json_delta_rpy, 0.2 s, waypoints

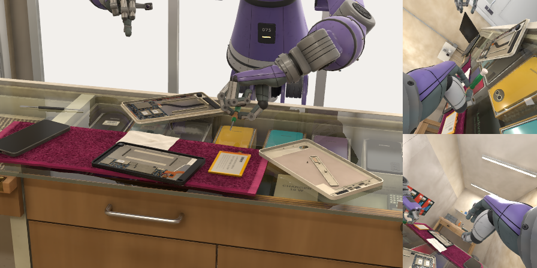R 549 -271 183, 79 32 -53, 50 18 85, 35, tips 15 21 124, 24 72 125, 6 72 125, -10 41 66. L 711 9 36, 34 -29 -89, -6 94 -33, 0, tips 18 -38 106, 19 -59 108, 6 -45 63, -10 -43 55. Camera 1964 187 538, -90 -18 -39, -20 98 2

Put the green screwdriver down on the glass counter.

{"right": {"position": {"x": 0.0, "y": 0.1, "z": 0.0}, "thumb": {"thumb_x": 0.1, "thumb_y": 0.1, "thumb_z": -0.4}, "index": {"index_x": 0.1, "index_y": -0.5, "index_z": -0.1}, "middle": {"middle_x": 0.0, "middle_y": 0.7, "middle_z": -0.1}, "ring": {"ring_x": 0.0, "ring_y": 0.0, "ring_z": 0.1}}, "left": {"position": {"x": 2.0, "y": -0.3, "z": -7.3}, "rotation": {"roll": 5.5, "pitch": -5.6, "yaw": -5.7}, "thumb": {"thumb_x": 0.9, "thumb_y": -6.8, "thumb_z": -3.3}, "index": {"index_x": 0.9, "index_y": 5.5, "index_z": -2.5}, "middle": {"middle_x": 0.0, "middle_y": 0.0, "middle_z": -0.1}, "ring": {"ring_x": 0.0, "ring_y": -0.1, "ring_z": 0.4}}}
